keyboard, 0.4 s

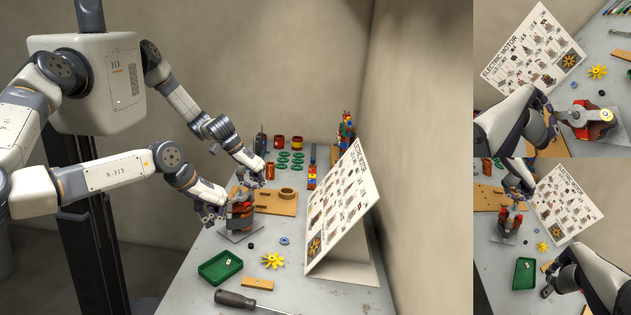R -68 466 680, -2 100 -1, 96 2 29, 0, tips 13 38 123, 19 48 125, 7 44 68, -10 41 61, -21 40 55. L 45 508 930, 2 100 6, -95 0 33, 0, tips 18 -36 106, 18 -56 108, 7 -43 65, -10 -41 58, -21 -40 52. Base. Camera 644, 0 39 92, 100 1 0

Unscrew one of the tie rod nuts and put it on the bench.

L> a2 r1 q27 middle 0 -1 0 ring -1 -1 -1 little 0 -1 -1
